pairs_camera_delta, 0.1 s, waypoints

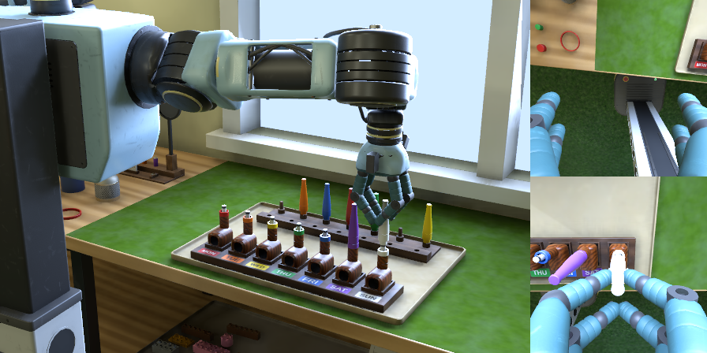R 199 66 1306, 1 94 33, 84 17 -51, 7, tips 19 -12 130, 19 11 131, -19 6 129, -19 -6 129. L -357 -154 1513, 0 94 33, 89 15 -43, 112, tips 19 66 131, 19 -66 131, -19 -66 131, -19 66 131. Base. Camera 1439, -1 -94 -33

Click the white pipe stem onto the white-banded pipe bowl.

R: position x=+1 y=+7 z=+2 rotation rx=-0.2 ry=+0.3 rz=+0.0 grip=-7 thumb thumb_x=+0 thumb_y=+7 thumb_z=-3 index index_x=+0 index_y=-12 index_z=-5 middle middle_x=+0 middle_y=-7 middle_z=-3 ring ring_x=+0 ring_y=+7 ring_z=-3 | L: position x=+0 y=+0 z=+0 rotation rx=+0.0 ry=+0.0 rz=-0.1 | base forward=+0 left=-1 turn_left=+0.0
